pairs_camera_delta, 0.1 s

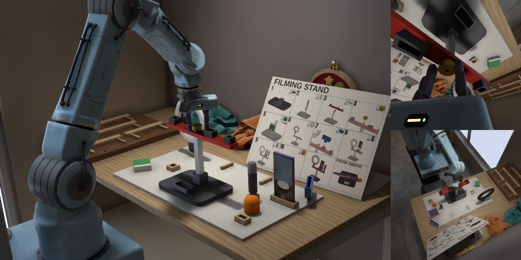R -11 -9 1628, 7 94 34, -99 9 -5, 37. Base. Camera 738, -7 -94 -33

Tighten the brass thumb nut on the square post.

position x=+0 y=+0 z=+0 rotation rx=+0.0 ry=+0.1 rz=+0.0 | base forward=+0 left=+0 turn_left=+0.0
